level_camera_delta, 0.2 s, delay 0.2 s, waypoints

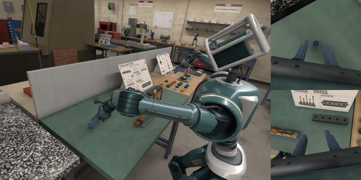R 369 322 1156, -60 79 14, 22 -1 98, 50. L -194 539 679, -64 76 -8, -12 0 99, 43. Base. Camera 586, 4 42 91, 99 -10 0

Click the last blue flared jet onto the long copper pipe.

R500500500 L489520500500501500500 B501500500
